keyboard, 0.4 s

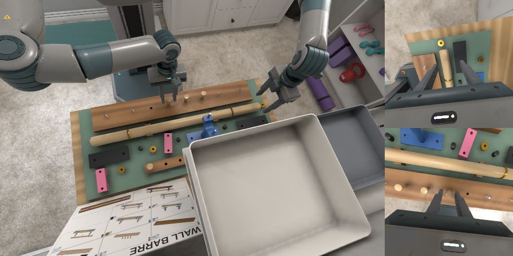R -24 677 343, 2 99 -15, -97 -2 -26, 38. L 372 631 328, 0 100 0, 26 0 -97, 72. Base. Camera 772, 11 95 30, 99 -11 0

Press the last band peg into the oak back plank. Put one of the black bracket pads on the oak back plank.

R> a17 r19 s78 i3 L> d1 f55 s37
